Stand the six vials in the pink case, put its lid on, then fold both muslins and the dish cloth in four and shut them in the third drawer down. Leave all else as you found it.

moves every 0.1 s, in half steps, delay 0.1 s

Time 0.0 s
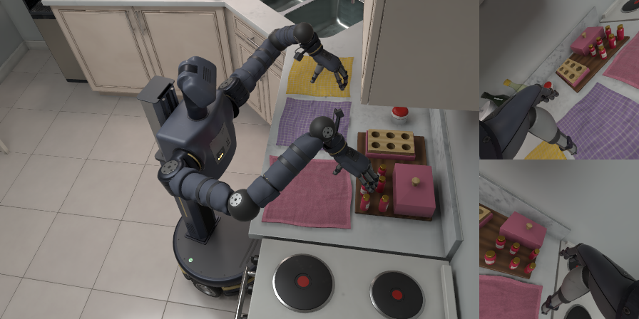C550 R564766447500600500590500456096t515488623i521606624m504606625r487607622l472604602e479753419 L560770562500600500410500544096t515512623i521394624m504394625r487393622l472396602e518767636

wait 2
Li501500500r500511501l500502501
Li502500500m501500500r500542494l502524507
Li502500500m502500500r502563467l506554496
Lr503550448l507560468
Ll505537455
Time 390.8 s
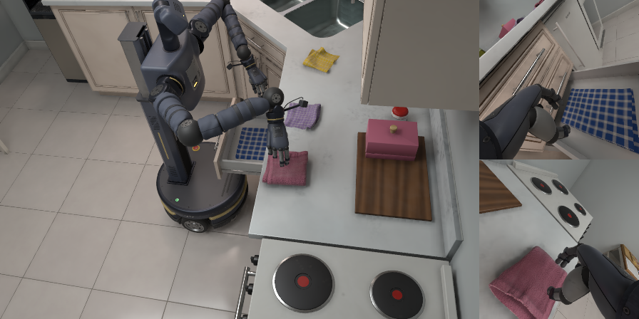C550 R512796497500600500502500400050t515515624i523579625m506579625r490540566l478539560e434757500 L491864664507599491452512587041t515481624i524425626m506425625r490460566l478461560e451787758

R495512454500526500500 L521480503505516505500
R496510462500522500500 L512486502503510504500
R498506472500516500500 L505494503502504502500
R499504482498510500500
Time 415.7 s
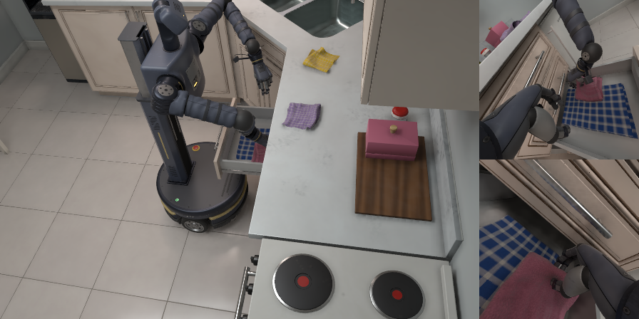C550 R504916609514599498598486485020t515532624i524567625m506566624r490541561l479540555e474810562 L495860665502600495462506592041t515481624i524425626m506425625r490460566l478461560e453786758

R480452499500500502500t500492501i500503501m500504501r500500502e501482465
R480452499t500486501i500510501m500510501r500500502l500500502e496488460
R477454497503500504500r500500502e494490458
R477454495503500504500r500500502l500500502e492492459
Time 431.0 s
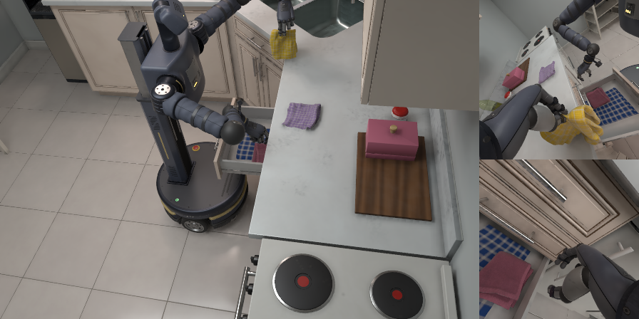C550 R488874590507600498597493478044t515517625i524576626m506576625r490540566l478540559e466789526 L523782670500600500505500600000t515460625i524450626m506450625r490457556l478458551e479771741

L446512518500492500500
L453526513
L463542507498498502500
L470554504498496502500
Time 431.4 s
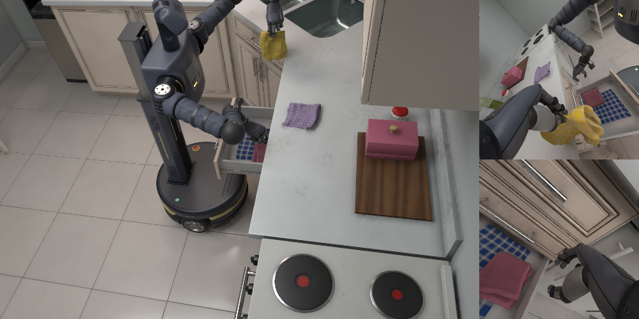C550 R488874590507600498597493478044t515517625i524576626m506576625r490540566l478540559e466789526 L512786674500600500500500600000t515460625i524450626m506450625r490457556l478458551e470773749

L474558502498496500500
L476560500
L480562499498496500500
L483564496498490500500
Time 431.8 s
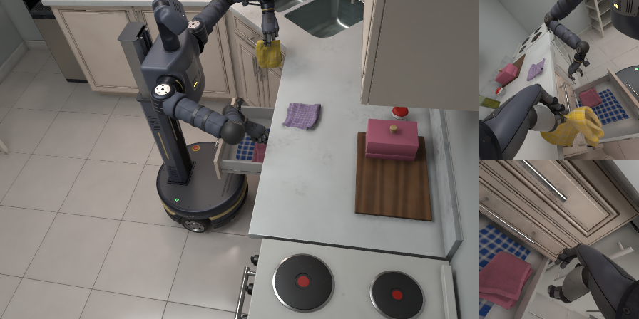C550 R488874590507600498597493478044t515517625i524576626m506576625r490540566l478540559e466789526 L506799674500600499498501600000t515460625i524450626m506450625r490457556l478458551e461777754

L487564494498486500500
L491564491498484500500
L492564489498482498500
L492564489498482498500
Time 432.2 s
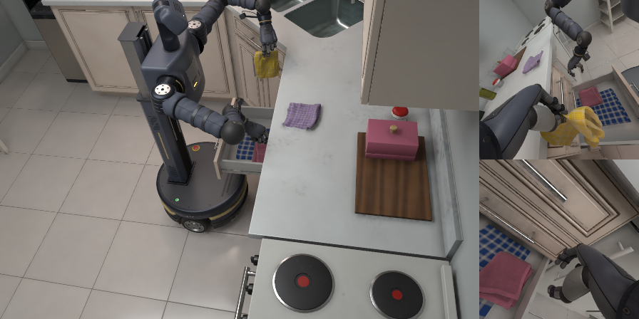C550 R488874590507600498597493478044t515517625i524576626m506576625r490540566l478540559e466789526 L504813672500600498487502599000t515460625i524450626m506450625r490457556l478458551e455779757

L492564489498482498500
L492564489498482500500
L492564489498482500500
L494564489498484498500
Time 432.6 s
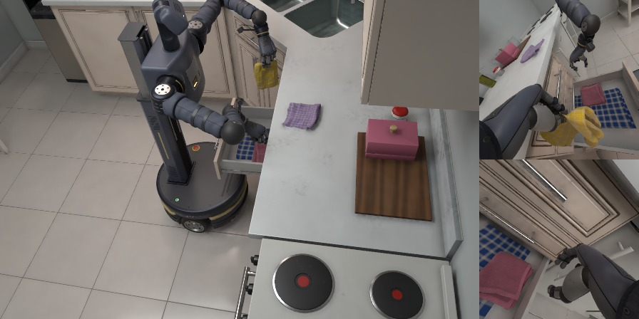C550 R488874590507600498597493478044t515517625i524576626m506576625r490540566l478540559e466789526 L502827670501600496474504597000t515460625i524450626m506450625r490457556l478458551e451780759

L495564491500484498500
L495560491500482500500
L492554489498480500500
L494548489500478498500
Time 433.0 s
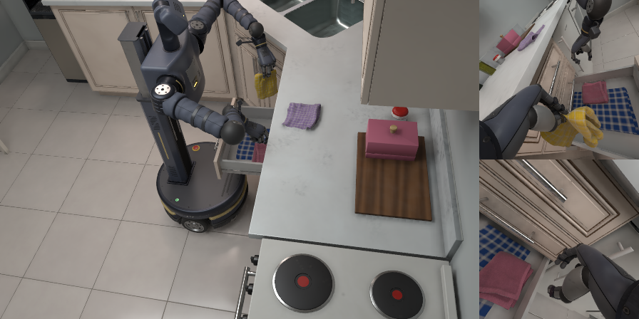C550 R488874590507600498597493478044t515517625i524576626m506576625r490540566l478540559e466789526 L501841668501600496462505592000t515460625i525450626m506450625r490457556l478458551e450782759

L495544491500478498500
L495540491500478500500
L495540493500478500500
L497540490500478500500e519508493
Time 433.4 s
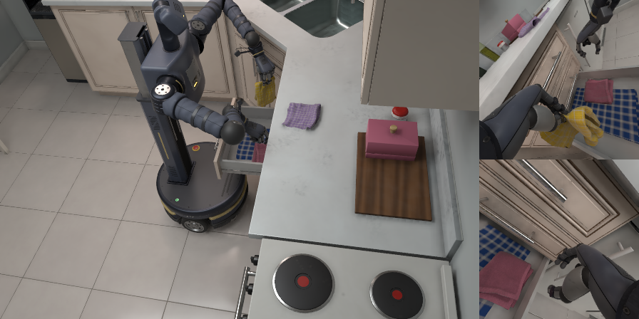C550 R488874590507600498597493478044t515517625i524576626m506576625r490540566l478540559e466789526 L500850666502600496447505585000t515460625i525450626m506450625r490457556l478458551e452784758

L495540491500478500500
L497538490500476498500
L495540491500476500500
L497538490500478500500
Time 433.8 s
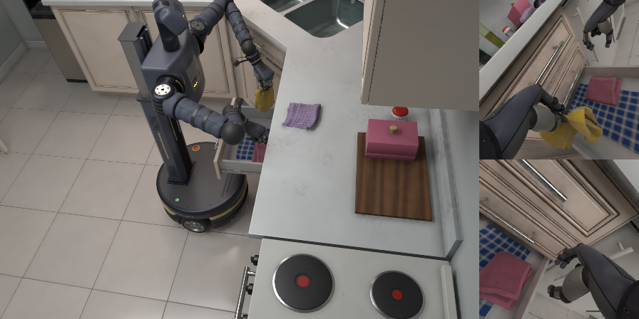C550 R488874590507600498597493478044t515517625i524576626m506576625r490540566l478540559e466789526 L499859664503600496434505575000t515460625i525450626m506450625r490457556l478458551e456787757

L497540490502478500500
L497540490502476500500
L497540490500476498500
L495540493500478498500
